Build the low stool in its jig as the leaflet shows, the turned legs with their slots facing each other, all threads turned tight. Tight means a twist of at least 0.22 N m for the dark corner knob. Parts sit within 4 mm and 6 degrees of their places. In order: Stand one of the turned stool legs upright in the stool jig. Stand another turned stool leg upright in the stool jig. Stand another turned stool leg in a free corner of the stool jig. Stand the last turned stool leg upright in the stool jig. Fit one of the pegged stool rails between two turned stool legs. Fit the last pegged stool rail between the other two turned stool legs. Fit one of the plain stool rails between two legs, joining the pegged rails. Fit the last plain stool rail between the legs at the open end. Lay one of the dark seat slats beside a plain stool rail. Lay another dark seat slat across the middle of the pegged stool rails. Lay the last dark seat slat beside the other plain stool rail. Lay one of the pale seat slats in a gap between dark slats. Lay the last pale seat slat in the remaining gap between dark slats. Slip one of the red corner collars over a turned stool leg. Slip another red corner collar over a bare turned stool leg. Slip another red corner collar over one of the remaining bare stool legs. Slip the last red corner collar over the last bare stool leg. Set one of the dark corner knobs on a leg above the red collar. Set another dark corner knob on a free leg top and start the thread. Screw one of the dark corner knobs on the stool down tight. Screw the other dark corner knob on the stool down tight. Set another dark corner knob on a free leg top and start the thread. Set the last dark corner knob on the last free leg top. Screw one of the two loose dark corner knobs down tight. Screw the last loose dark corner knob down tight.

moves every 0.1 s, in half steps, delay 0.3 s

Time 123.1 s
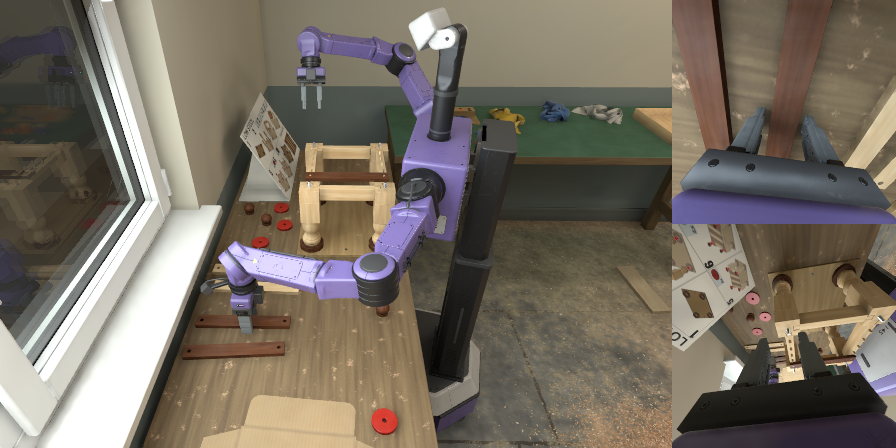C537 R480643606501590457600500503040e558614650 L443725442500600500502500600052e521658413

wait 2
L502478501
L504454505
L511420521
L521400538
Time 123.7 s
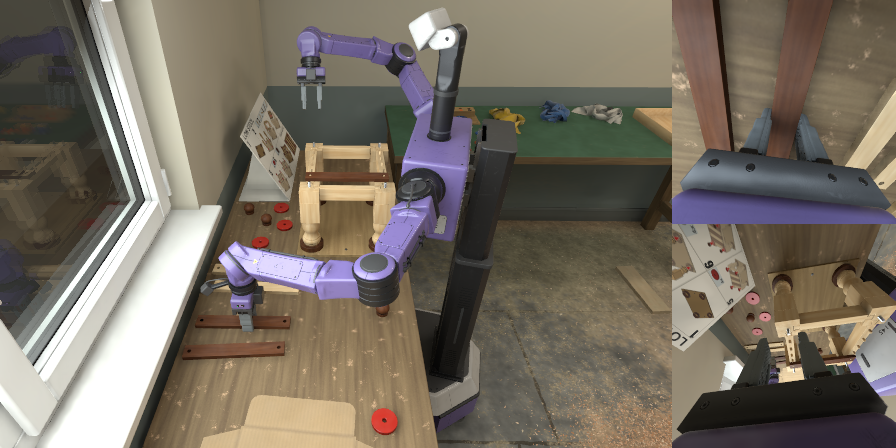C537 R480643606501590457600500503040e558614650 L443725442500600500502500600035e521658413

L534392560
L546398579
L552404592
L556410597
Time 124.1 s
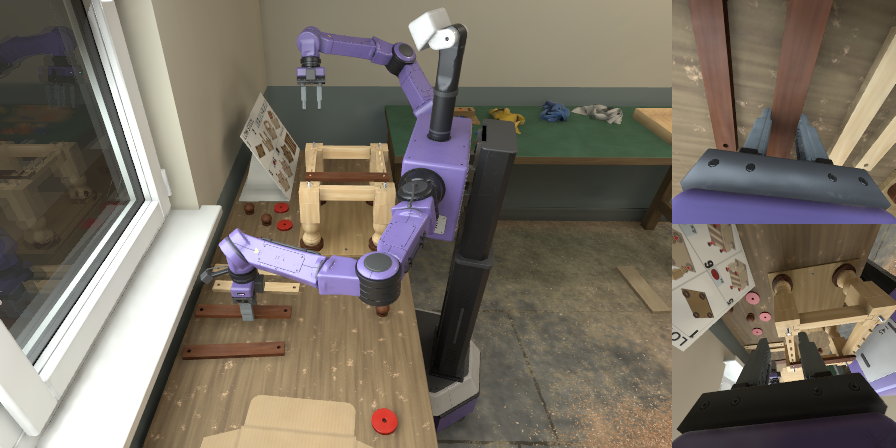C537 R480643606501590457600500503040e558614650 L445715445499600500502500600035e523656413

L557412600
L557412600
L557412600e454494521
L558412601
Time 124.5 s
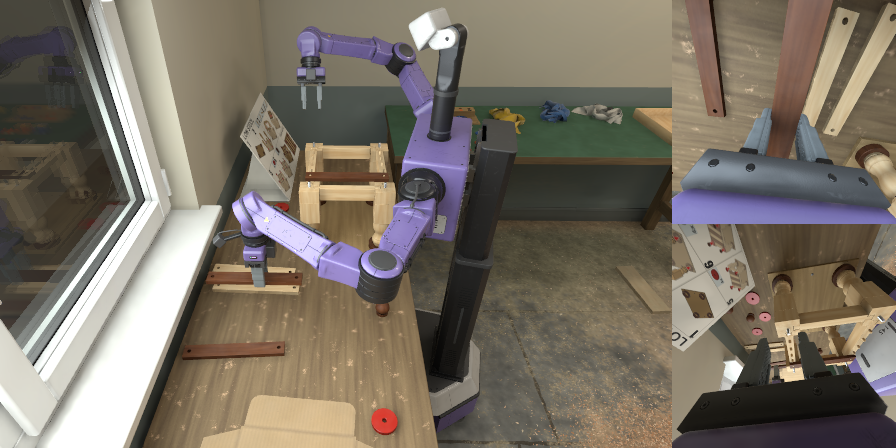C537 R480643606501590457600500503040e558614650 L452698459499600500502500600035e522655413

L558414601
L557414602
L557414602
L557414602
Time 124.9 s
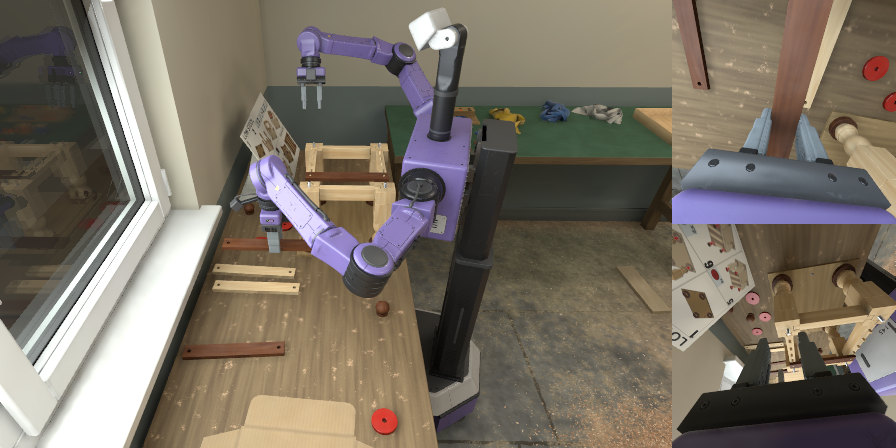C537 R480643606501590457600500503040e558614650 L462683476499600500502500600035e516653416

L556416604
L558418605
L559428608
L563440613
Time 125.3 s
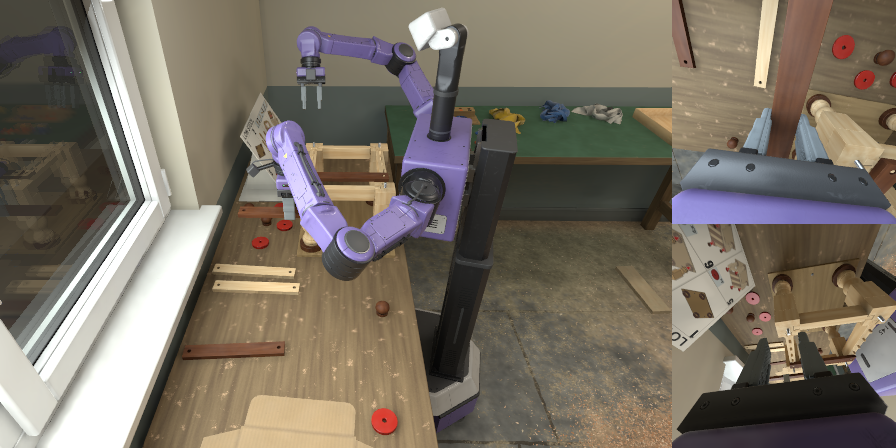C537 R480643606501590457600500503040e558614650 L471669493500600500502500600035e506647424

L571462615
L579478616
L588492614
L593500610e470466596
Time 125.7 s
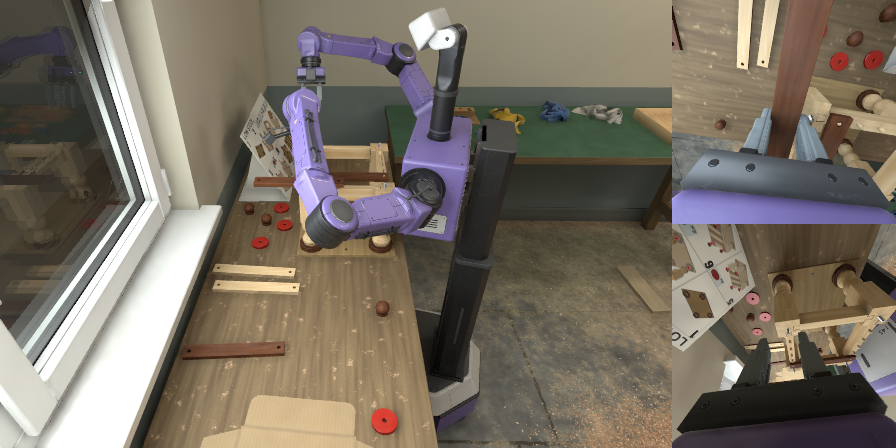C537 R480643606501590457600500503040e558614650 L480657511500600499502501600035e497635436

L595504609e473470603
L596508607e479474609
L591516602e485478606
L581526591e488488598
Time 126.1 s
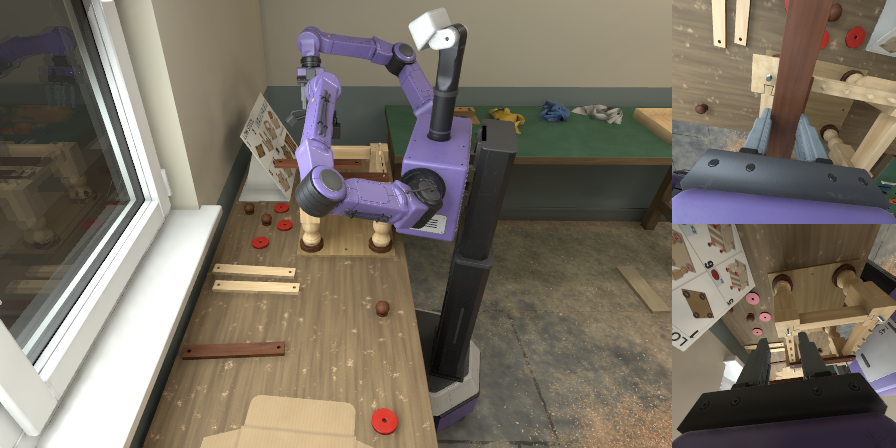C537 R480643606501590457600500503040e558614650 L494654530500600499502501600035e492626451

L558538563
L534544537
L514536515
L504520505
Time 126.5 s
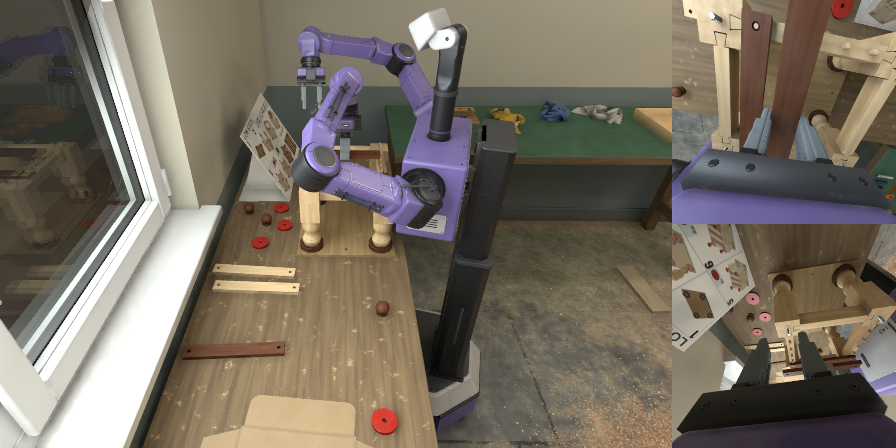C537 R480643606501590457600500503040e558614650 L508656548499600499502501600035e489622469

L502508501
hold
hold
hold
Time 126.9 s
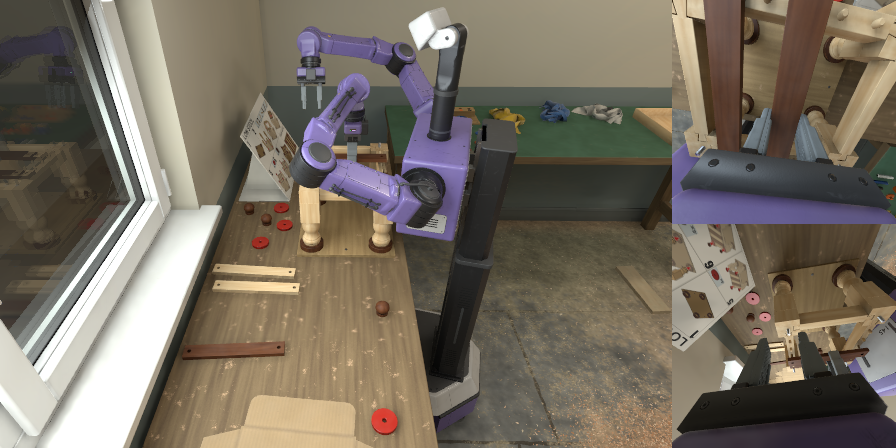C537 R480643606501590457600500503040e558614650 L513662552500600500502500600035e487624475

L500500500
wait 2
L501506498
L502512497502498501500
L500516496
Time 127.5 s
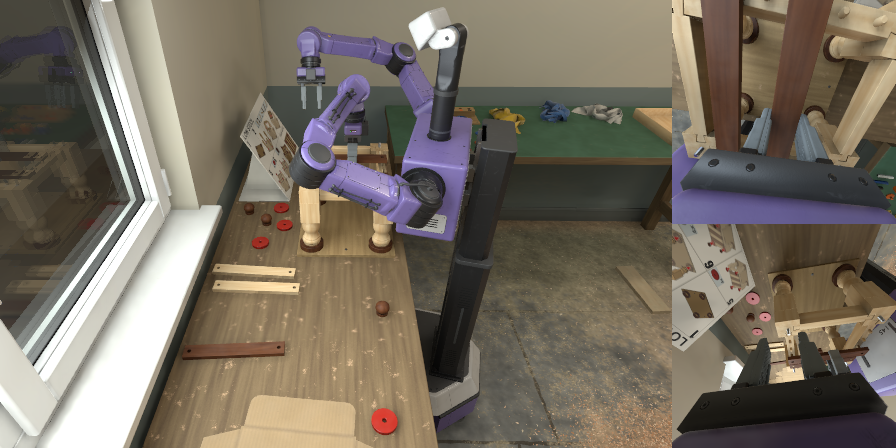C537 R480643606501590457600500503040e558614650 L513663552500600500502500600035e487624475

L499516497
L498512499500500500500
L500506500
hold
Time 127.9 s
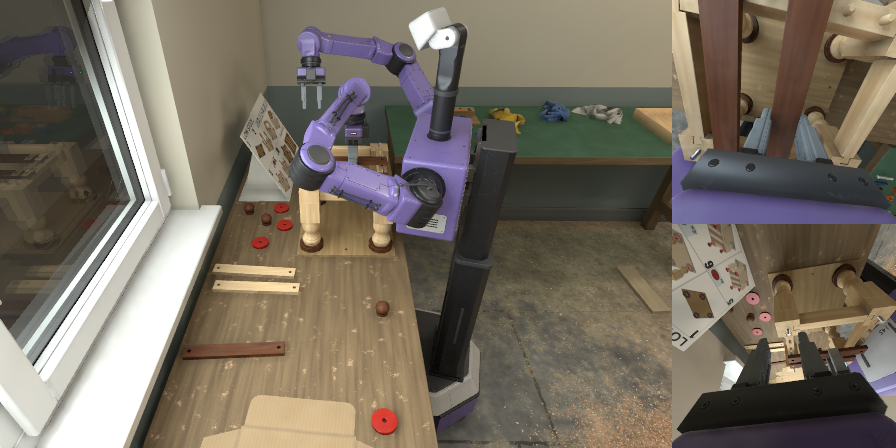C537 R480643606501590457600500503040e558614650 L513665552500600500501500600035e486625474

hold
L501506498
L500512500
L500512500
hold
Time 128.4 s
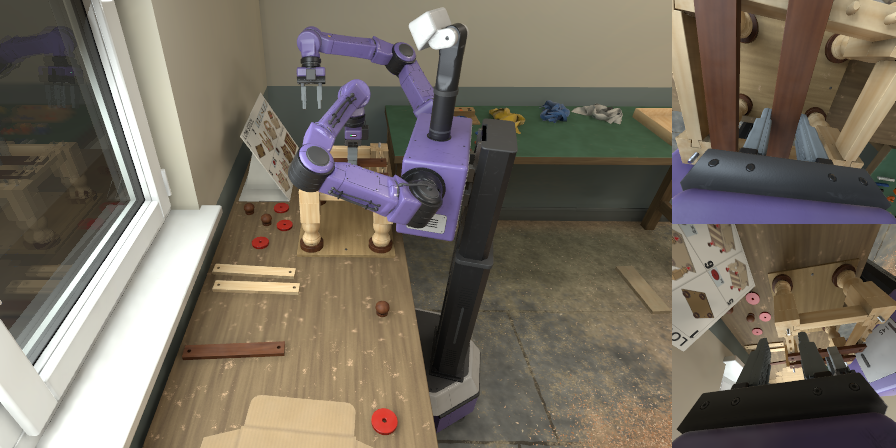C537 R480643606501590457600500503040e558614650 L513666552500600500501500600035e486626474

hold
hold
L500500500
hold
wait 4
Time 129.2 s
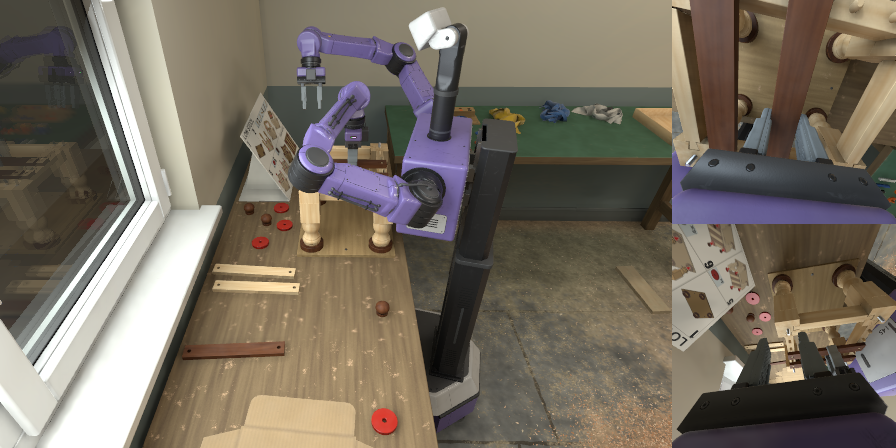C537 R480643606501590457600500503040e558614650 L513667552500600500501500600035e486627474

hold
hold
L500500500500500500511
L500502500
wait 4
L500496500
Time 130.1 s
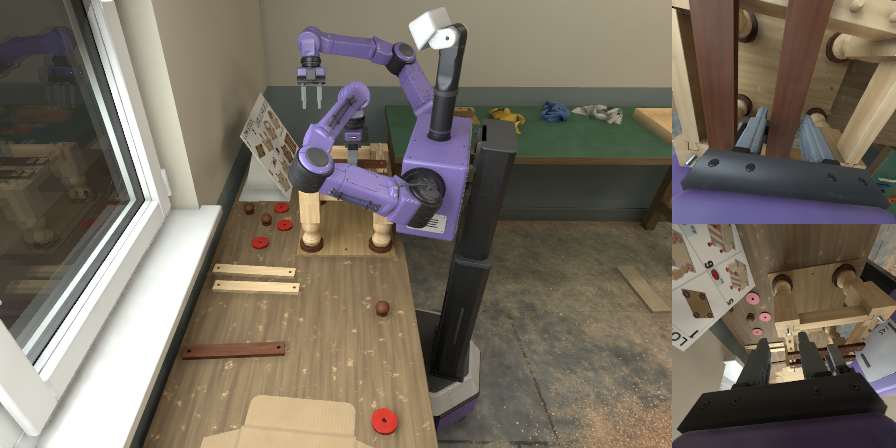C537 R480643606501590457600500503040e558614650 L513668552500600500501500600046e486627474

L499478497
L495460490
L481450463
L465454434e514492427
L450474404e514514399
L439492388500498500500e519530383
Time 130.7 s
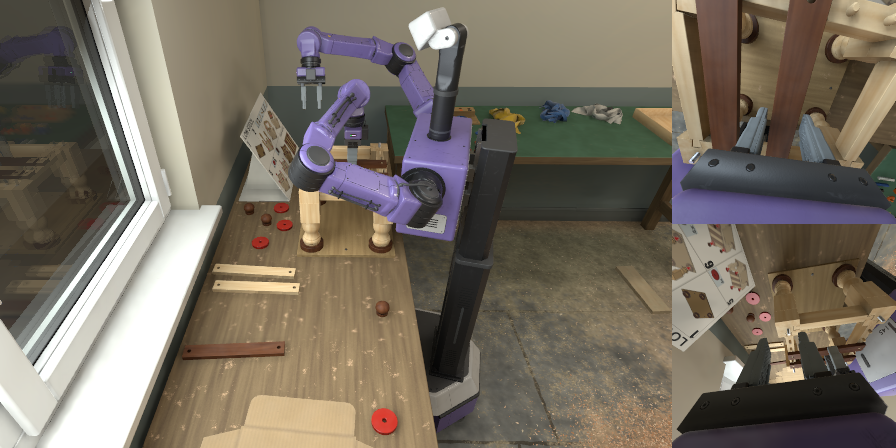C537 R480643606501590457600500503040e558614650 L513665552500600500501500600046e486625473

L434506381e526540376
L435512379e536544379
L437514380e544546384
L437516380e552548391
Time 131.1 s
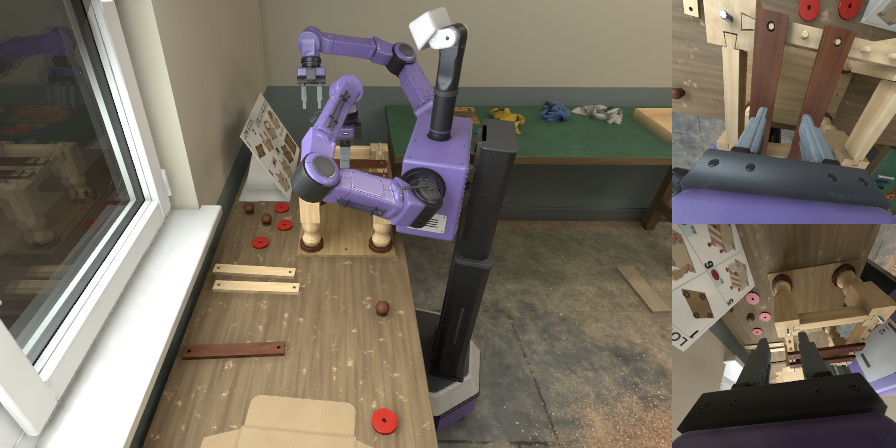C537 R480643606501590457600500503040e558614650 L506659538500600501501499600046e489626458

L436516377497498501500e558550400
L436520377
L438522378
L440526379497498501504
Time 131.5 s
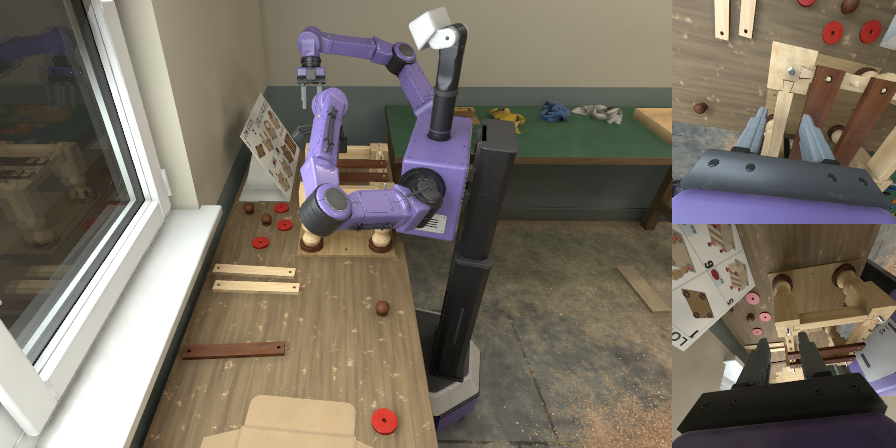C537 R480643606501590457600500503040e558614650 L495661518500600501500499600046e496634438

L440530379
L441534380498498499504
L441540380498498499500
L443548381
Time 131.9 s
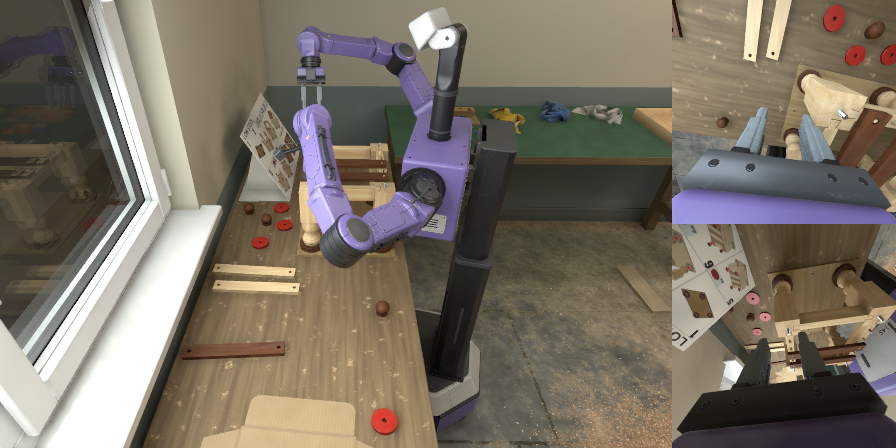C537 R480643606501590457600500503040e558614650 L485664498500600501499499600048e508642423

L444554384497498501500
L443560389497498501500
L442564390
L441568392497498501500
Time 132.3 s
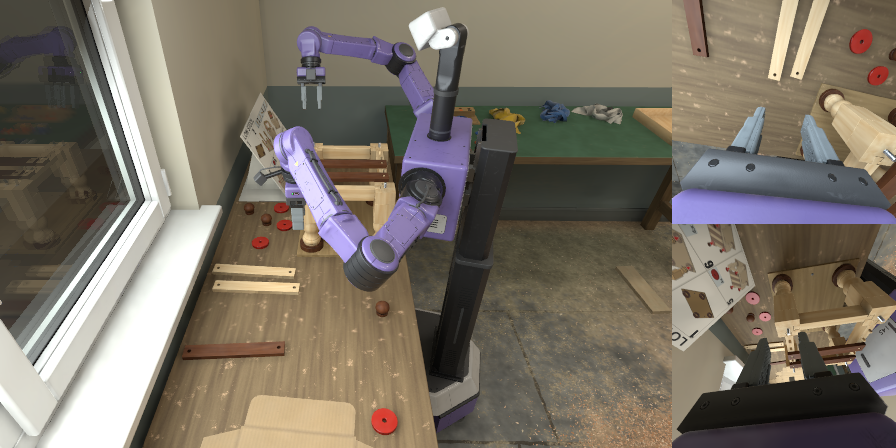C537 R480643606501590457600500503040e558614650 L475671478500600501498499600052e520649414

L440570394
L441572397499498502503
L440574398499498502500
L441576401
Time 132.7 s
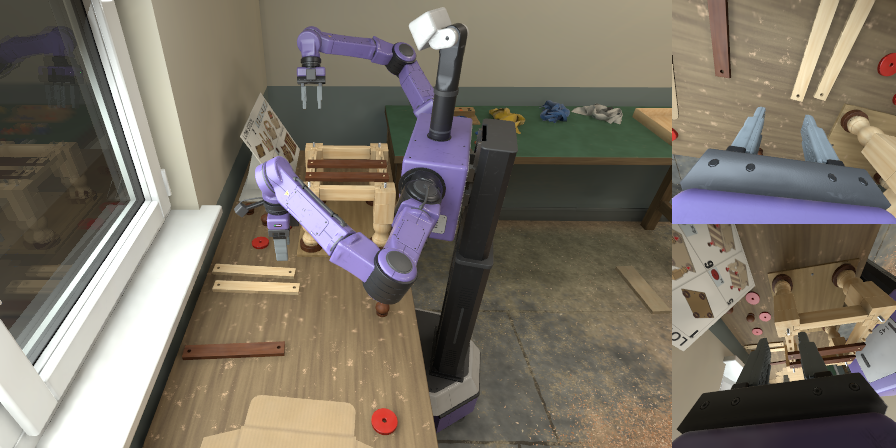C537 R480643606501590457600500503040e558614650 L466681459500600501497499600052e528653410

L441578401
L440580403
L441578404499498502500
L444572410
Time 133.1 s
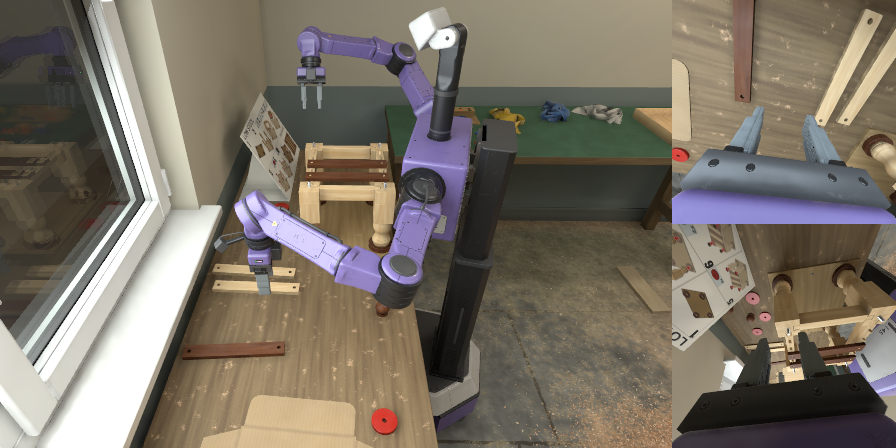C537 R480643606501590457600500503040e558614650 L456693442501600501496499600055e531655410

L456558426
L468544445
L482526468
L490512485
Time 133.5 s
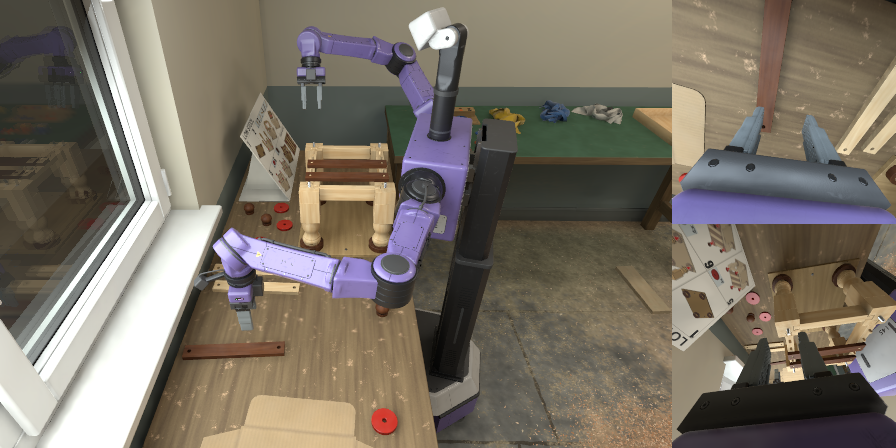C537 R480643606501590457600500503040e558614650 L446706426501600501495499600055e528655410

hold
hold
hold
L499516502
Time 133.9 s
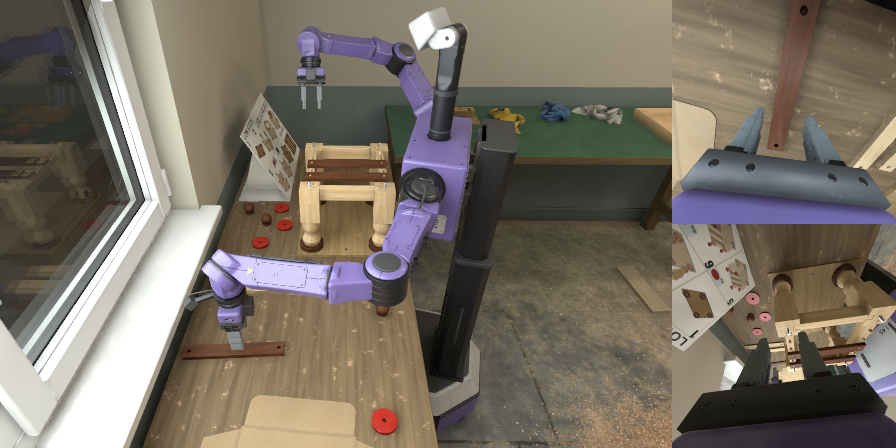C537 R480643606501590457600500503040e558614650 L442711419500600501495499600055e526655411

L499532502
L499552502498500499500
L497562501
L497560501
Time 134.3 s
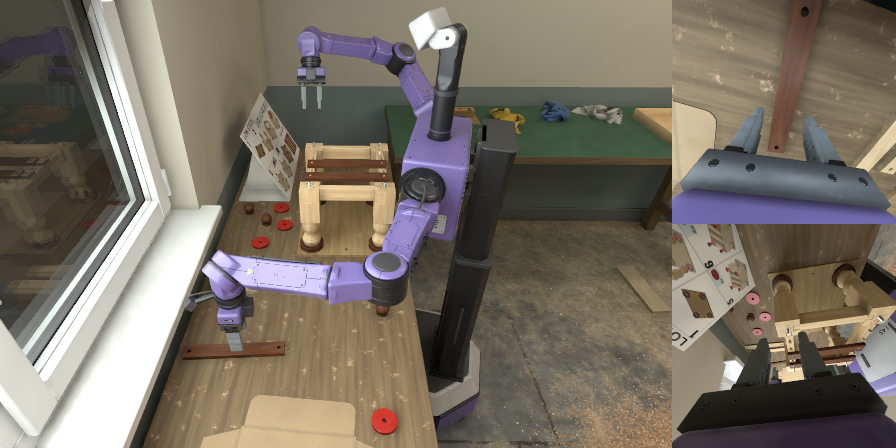C537 R480643606501590457600500503040e558614650 L442713419500600500495500600055e526655411

L499550502499500502500
L500532500
hold
hold
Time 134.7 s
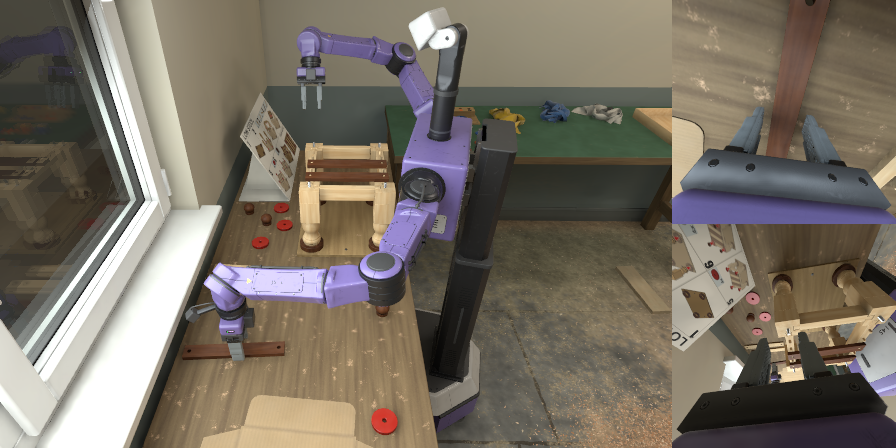C537 R480643606501590457600500503040e558614650 L442723419501600500495500600055e524656412

L500500500500500500465
hold
hold
hold
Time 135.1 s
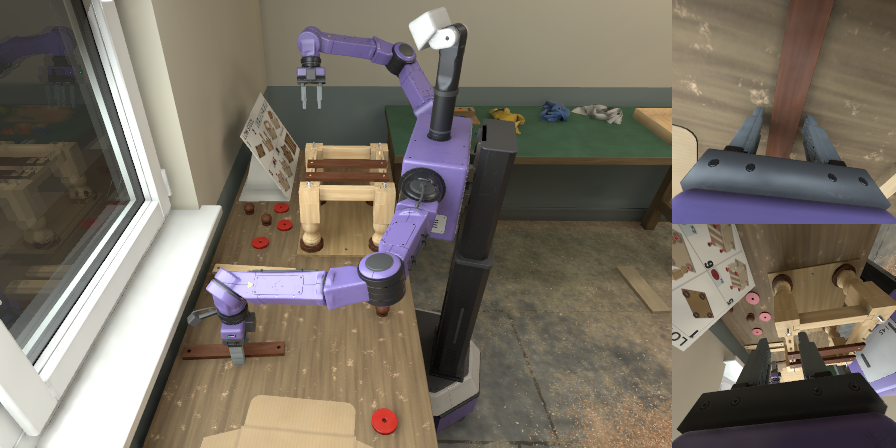C537 R480643606501590457600500503040e558614650 L442725419500600499495501600052e524656412

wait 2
L502478501
L503454507
L509424524
L518404544
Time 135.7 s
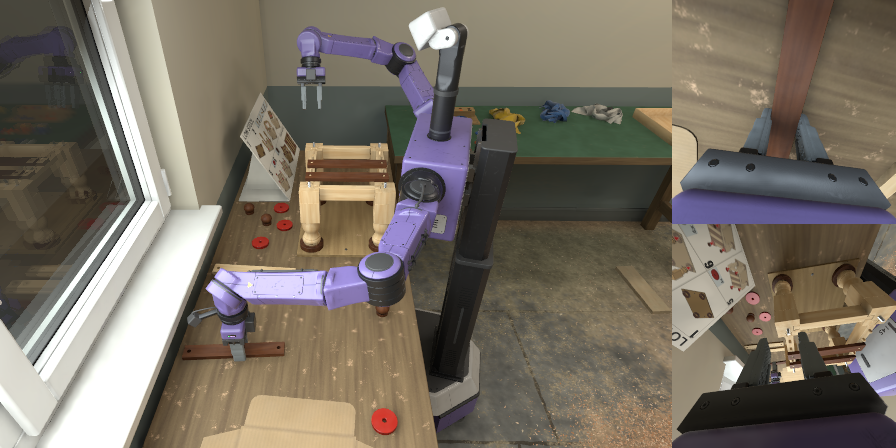C537 R480643606501590457600500503040e558614650 L442725419500600499495501600035e524656412

L529402571
L538410591
L546420605
L548426611
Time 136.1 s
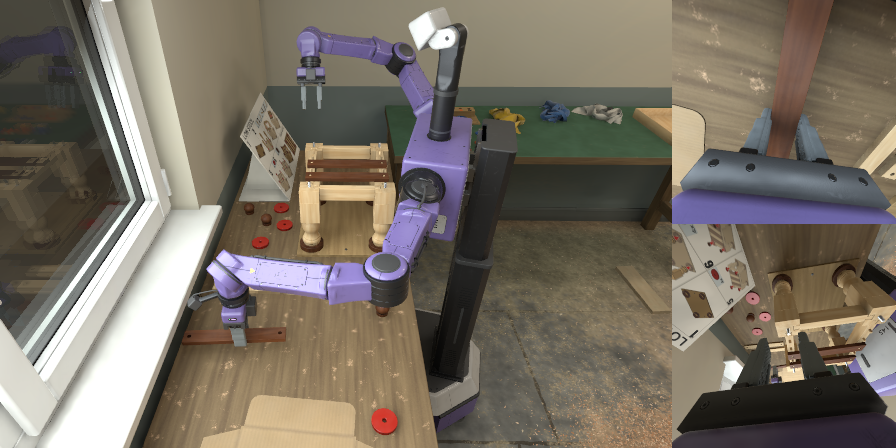C537 R480643606501590457600500503040e558614650 L443713424499600499495501600035e526656411

L548428613501502498500
L549430616
L549428616
L549428616
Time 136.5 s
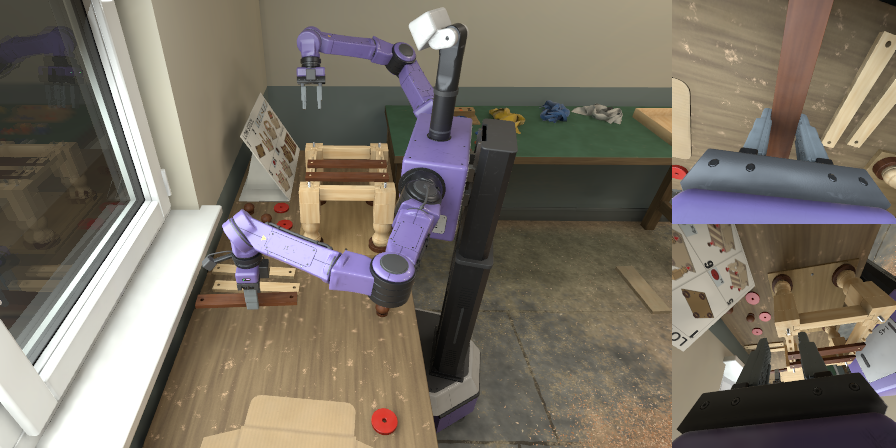C537 R480643606501590457600500503040e558614650 L450699441499600499495501600035e528655411

L549430616
L549430616e451478524
L550430614e445478530
L549430616500502500500
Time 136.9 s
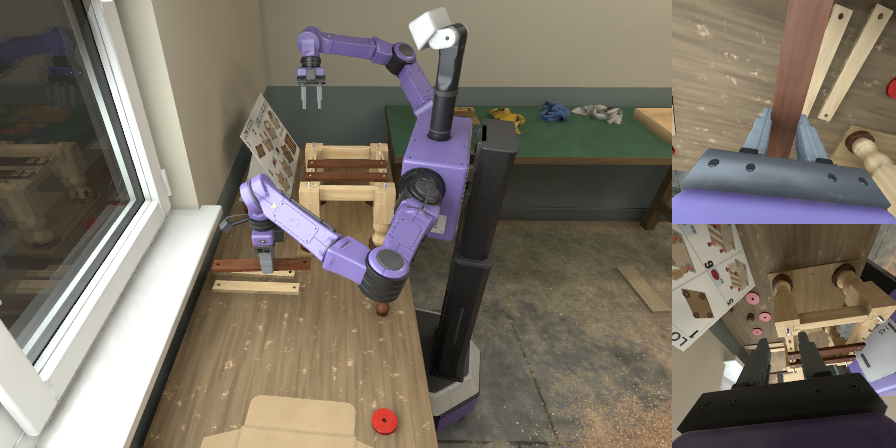C537 R480643606501590457600500503040e558614650 L458687460499600499496501600035e525653412

L549430616
L549430616
L549430616501502498500
L549430616
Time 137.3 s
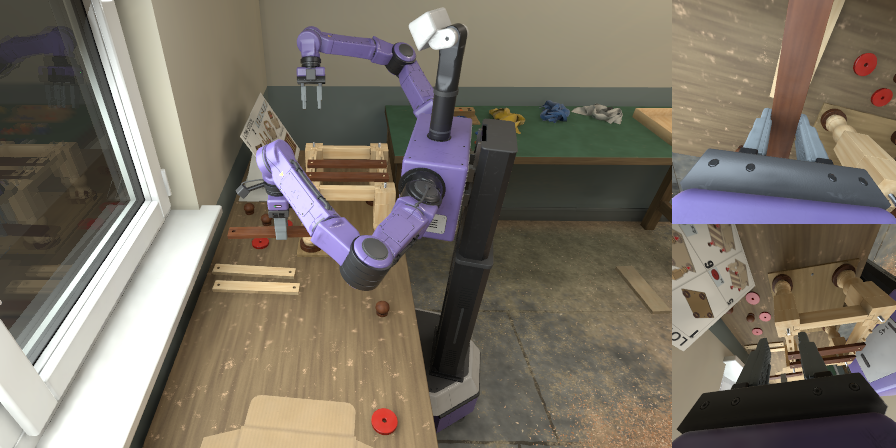C537 R480643606501590457600500503040e558614650 L466676480499600499496501600035e516649416

L549432616501502498500
L550436619e449434581
L551446620503502499500e452440588
L555456625503504499500e456446592
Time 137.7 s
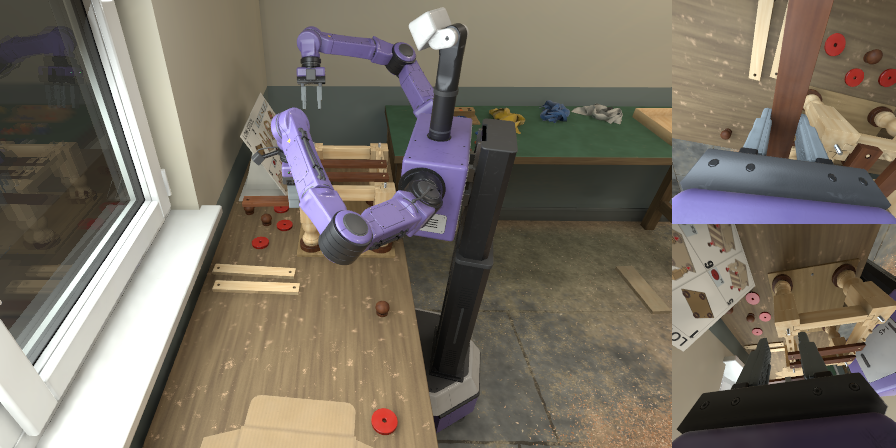C537 R480643606501590457600500503040e558614650 L473664499500600499497501600035e505640426

L563472624e462450598
L567484625e467456601
L573494623502502501500e472462605
L575498623e477466608
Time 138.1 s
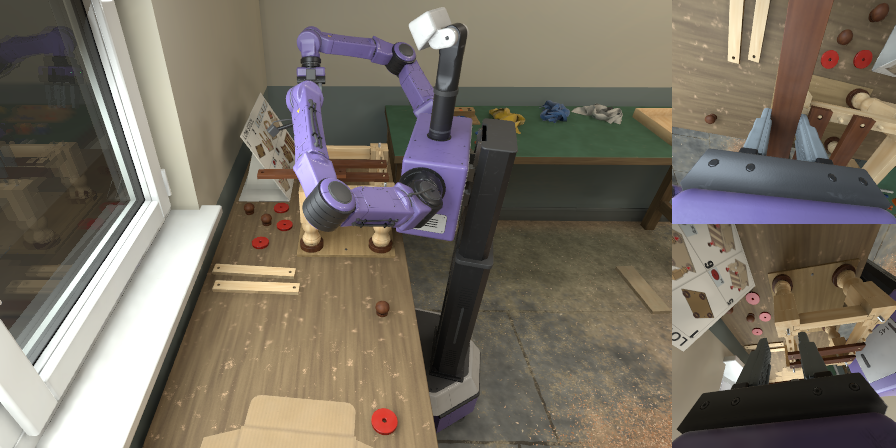C537 R480643606501590457600500503040e558614650 L482655519500600499499501600035e497629440

L576502621503504499500e483468613
L576504621e491470616
L578504622e497474620
L577506619e506478621
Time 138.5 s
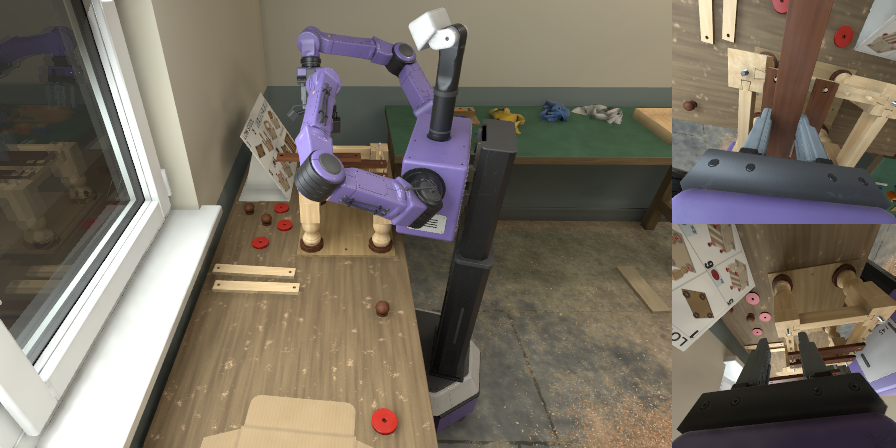C537 R480643606501590457600500503040e558614650 L493654540499600499500501600035e492622457

L574516613e509488616
L565526600e511498602
L546538570503502499500e504512575
L526542542e496520542
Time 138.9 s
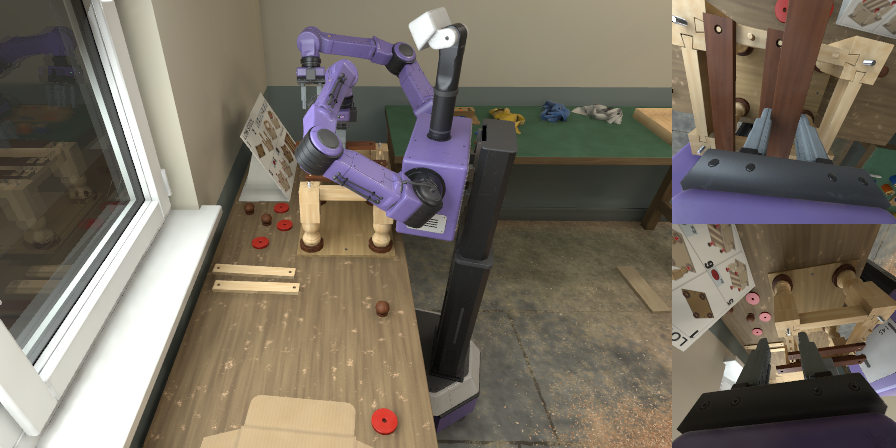C537 R480643606501590457600500503040e558614650 L506655560500600499501501600035e491617477

L511534516
L504520505
L502508501500500500500
hold
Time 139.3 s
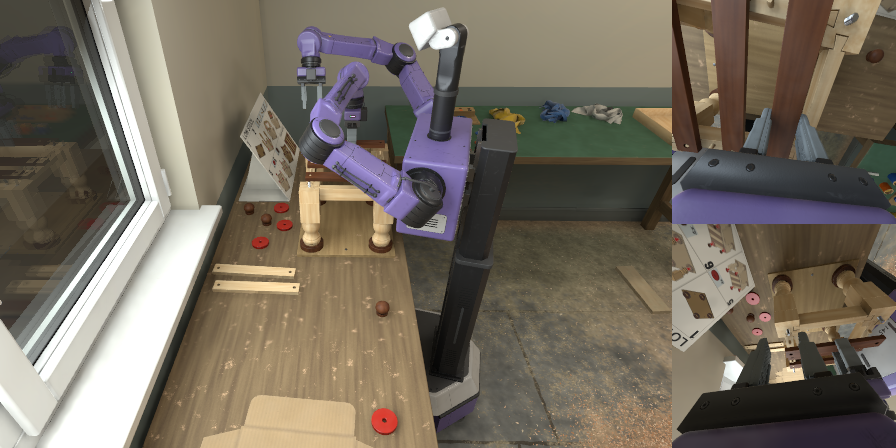C537 R480643606501590457600500503040e558614650 L513661572500600500502500600035e492617491

hold
hold
L500500500
hold
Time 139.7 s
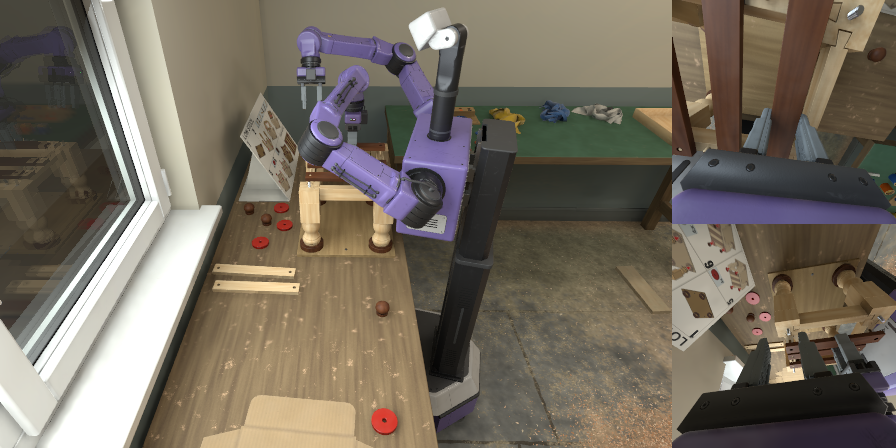C537 R480643606501590457600500503040e558614650 L513663572500600500502500600035e491619492

L500500500
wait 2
L499508497
L499514497
L499518497500498500500
L499518497
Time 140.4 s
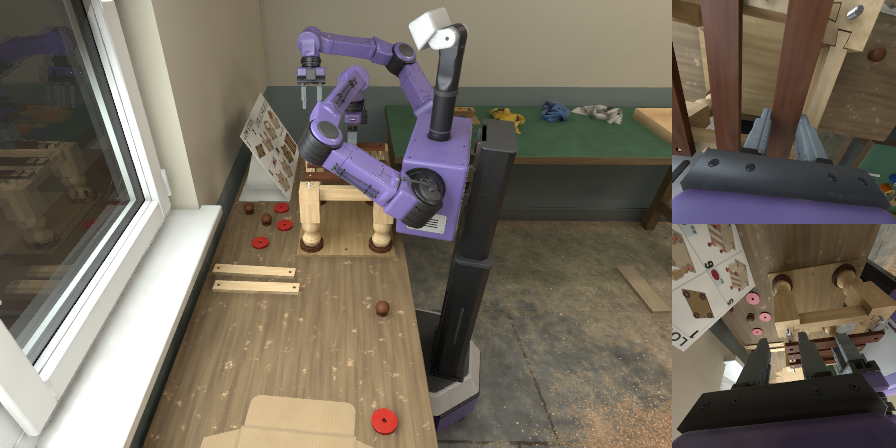C537 R480643606501590457600500503040e558614650 L513663572500600500502500600035e491619492

hold
hold
hold
L500500500
